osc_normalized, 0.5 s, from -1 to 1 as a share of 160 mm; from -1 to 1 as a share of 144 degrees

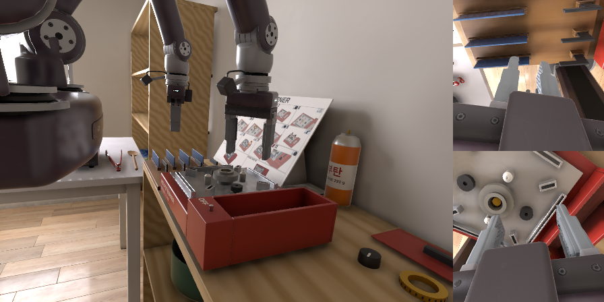R 429 -22 147, 5 5 -100, 64 -77 -1, 69. L 350 297 149, 0 0 -100, -27 -96 1, 26. Base. Camera 158 -492 262, 41 88 -22, 91 -41 7

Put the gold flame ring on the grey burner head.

[0.381, -0.743, -0.117, -0.006, 0.007, 0.001, -0.52, 0.003, -0.001, -0.001, 0.000, 0.000, 0.000, 0.45, 0.000, 0.000, 0.000]
